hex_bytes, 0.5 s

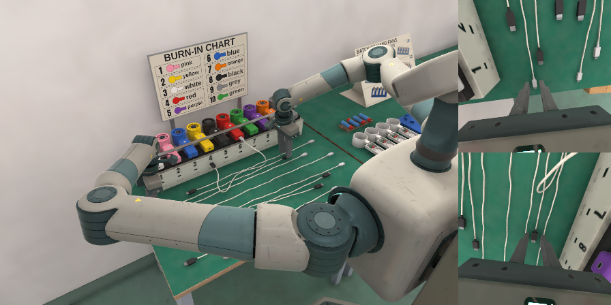R 195 822 1022, 10 99 6, -52 0 85, 31. L -313 818 736, -10 99 -6, 49 0 -87, 26. Base. Camera 1657, -3 62 78, 100 5 0

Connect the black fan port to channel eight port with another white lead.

8058038268047FC81CC1E803803833800800800CC0800800800
